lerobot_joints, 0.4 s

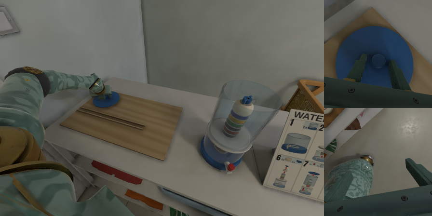R joints 21 79 -55 121 76 -72 74, 296 -386 737, 0 0 -100, -13 -99 0, 110. L joints 88 73 -117 56 -111 34 44, 483 742 818, 37 43 -82, 77 -64 0, 46. Torso joints 294. Base. Head 36 42. Camera 150 49 1336, 60 44 -67, 59 -81 0
{"right_j1.pos": 20.9, "right_j2.pos": 79.5, "right_j3.pos": -54.6, "right_j4.pos": 120.7, "right_j5.pos": 75.8, "right_j6.pos": -72.4, "right_j7.pos": 73.8, "right_grip.pos": 100, "left_j1.pos": 87.6, "left_j2.pos": 73.0, "left_j3.pos": -117.0, "left_j4.pos": 56.1, "left_j5.pos": -110.6, "left_j6.pos": 34.4, "left_j7.pos": 43.8, "left_grip.pos": 41, "t1.pos": 294.3, "forward.pos": 0.0, "left.pos": 0.0, "turn_left.pos": 0.0, "pan.pos": 36.2, "tilt.pos": 42.3}

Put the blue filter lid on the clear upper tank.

{"right_j1.pos": 20.9, "right_j2.pos": 79.4, "right_j3.pos": -54.6, "right_j4.pos": 120.7, "right_j5.pos": 75.8, "right_j6.pos": -72.4, "right_j7.pos": 73.8, "right_grip.pos": 100, "left_j1.pos": 87.7, "left_j2.pos": 73.2, "left_j3.pos": -117.0, "left_j4.pos": 56.5, "left_j5.pos": -111.0, "left_j6.pos": 34.5, "left_j7.pos": 44.0, "left_grip.pos": 7, "t1.pos": 294.2, "forward.pos": 0.0, "left.pos": 0.0, "turn_left.pos": 0.0, "pan.pos": 36.1, "tilt.pos": 42.4}
